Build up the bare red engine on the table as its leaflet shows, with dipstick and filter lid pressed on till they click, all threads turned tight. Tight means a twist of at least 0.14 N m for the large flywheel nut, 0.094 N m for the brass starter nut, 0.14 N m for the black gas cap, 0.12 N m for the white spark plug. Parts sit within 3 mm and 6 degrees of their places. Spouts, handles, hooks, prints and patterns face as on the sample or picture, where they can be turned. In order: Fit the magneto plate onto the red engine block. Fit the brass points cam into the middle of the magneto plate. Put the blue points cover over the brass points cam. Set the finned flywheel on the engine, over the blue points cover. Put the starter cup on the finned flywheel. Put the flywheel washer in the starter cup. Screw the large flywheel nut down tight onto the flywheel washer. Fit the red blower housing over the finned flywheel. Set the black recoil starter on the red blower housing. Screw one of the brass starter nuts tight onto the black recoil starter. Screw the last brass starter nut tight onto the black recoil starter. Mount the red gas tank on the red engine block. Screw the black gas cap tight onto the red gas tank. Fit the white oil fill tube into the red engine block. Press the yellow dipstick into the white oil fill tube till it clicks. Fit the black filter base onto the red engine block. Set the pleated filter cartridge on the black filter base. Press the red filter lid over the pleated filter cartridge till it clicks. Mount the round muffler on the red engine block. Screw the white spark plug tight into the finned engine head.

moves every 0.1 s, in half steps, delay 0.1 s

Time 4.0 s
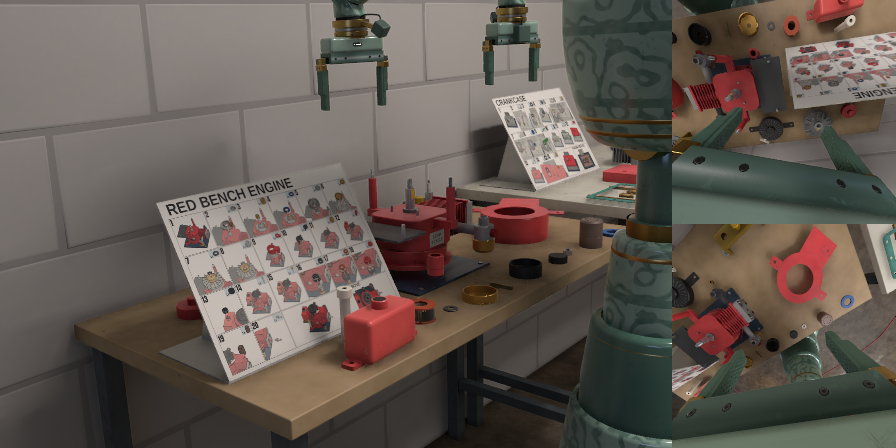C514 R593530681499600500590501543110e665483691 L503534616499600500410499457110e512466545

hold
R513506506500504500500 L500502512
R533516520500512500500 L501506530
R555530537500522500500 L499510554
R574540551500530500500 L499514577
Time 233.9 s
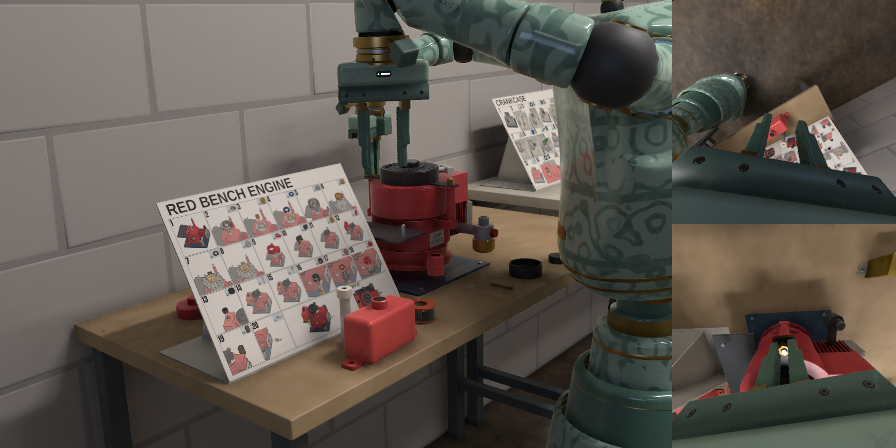C514 R512575661499600499558502581012e571508703 L509542490499600500400499497034e569513457

R503500499500544500500e498486496
R501498498500542500500
R501498498500526500500
hold
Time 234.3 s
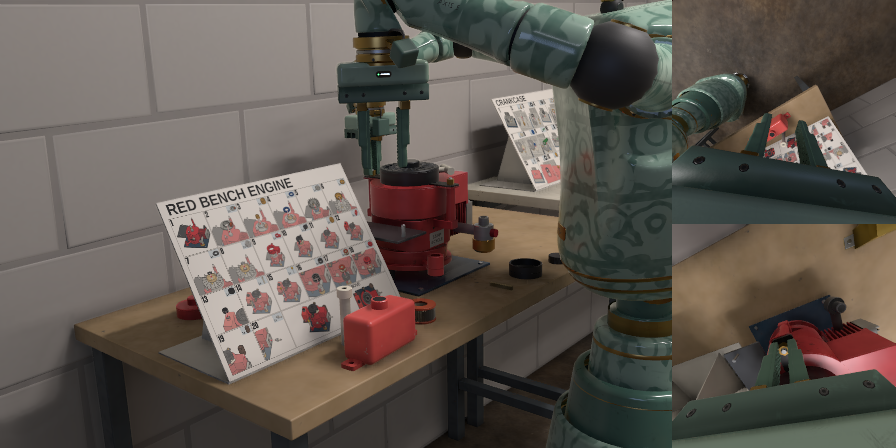C514 R512575661499600499581502559012e571505702 L509542490499600500400499497034e569513457

hold
R503498499500518500500
R503498499500536500500
R503498499500544500500
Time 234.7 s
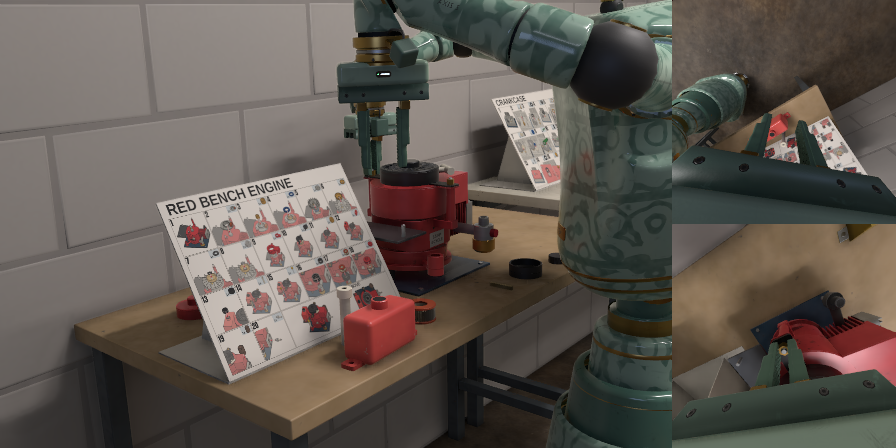C514 R512575661499600499586502552012e571504702 L509542490499600500400499497034e569513457

R501498498500544500500
R501498498498544499500
R501498498498542499500
R503498499500526500500
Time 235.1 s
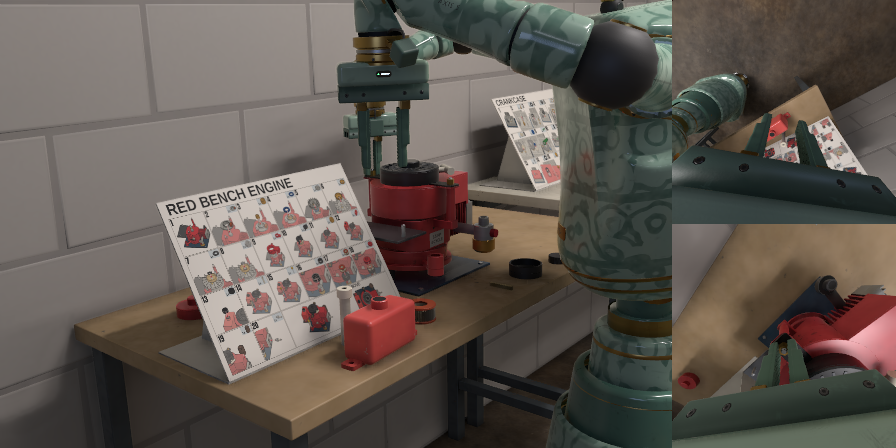C514 R512575661499600499598501522012e570503701 L509542490499600500400499497034e569513457

hold
hold
hold
R501498498500498500510
R501498498500490500500
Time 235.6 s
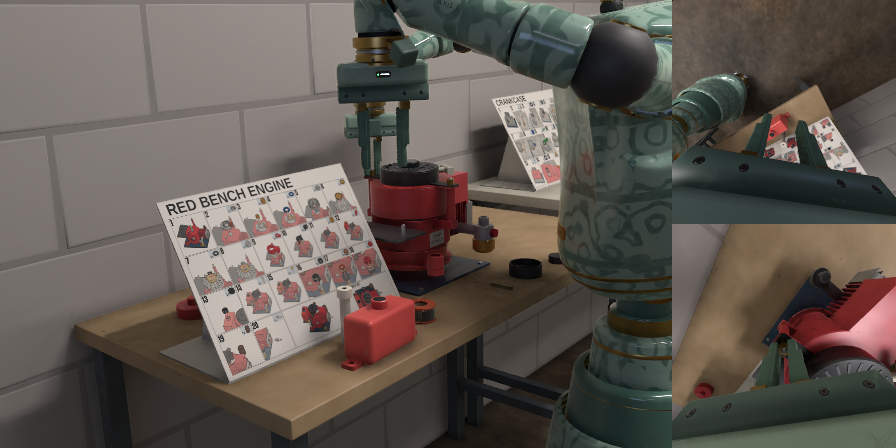C514 R512575661499600499599501510012e570502701 L509542490499600500400499497034e569513457

R500498500500462500500
R502500501500430500500
R502502501500412500500
R502500501500408500500
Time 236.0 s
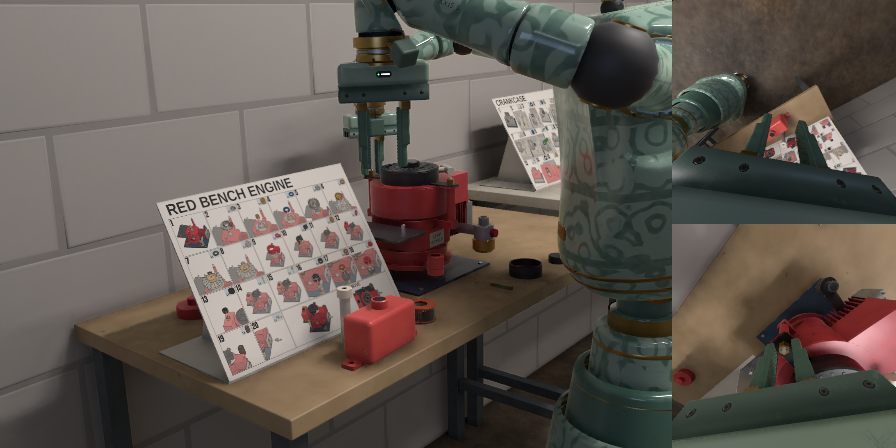C514 R512575661499600499593501538022e570504702 L509542490499600500400499497034e569513457

R502498501500408500500
R500500500500414500500
R500500500500446500500
hold
